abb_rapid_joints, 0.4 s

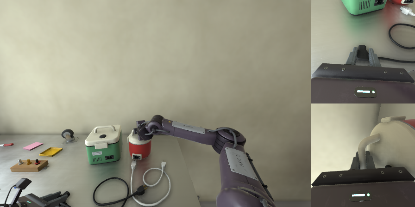R joints 106 74 -99 104 -45 -45 35, 654 -443 172, 84 -39 -38, -35 17 -92, 14. L joints 88 37 -98 88 -26 10 -98, 632 -17 26, 37 -73 -57, -89 -45 0, 31. Torso joints 599. Camera 121 -67 511, 68 -69 -24, -71 -70 0
T_ROB_R: MoveAbsJ [106.2,74.1,-99.2,103.9,-45.5,-45.2,35.2], vmax, fine, tool0;
T_ROB_R: g_MoveTo 13.6;
T_ROB_L: MoveAbsJ [88.3,36.8,-98.4,87.5,-26.2,9.8,-98.3], vmax, fine, tool0;
T_ROB_L: g_MoveTo 31.3;
Set_torso [599.2];

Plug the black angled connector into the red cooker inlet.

T_ROB_R: MoveAbsJ [106.2,74.1,-99.3,103.7,-45.4,-45.2,34.8], vmax, fine, tool0;
T_ROB_R: g_MoveTo 0.1;
T_ROB_L: MoveAbsJ [90.9,36.5,-99.5,87.1,-26.4,13.2,-93.6], vmax, fine, tool0;
T_ROB_L: g_MoveTo 0.1;
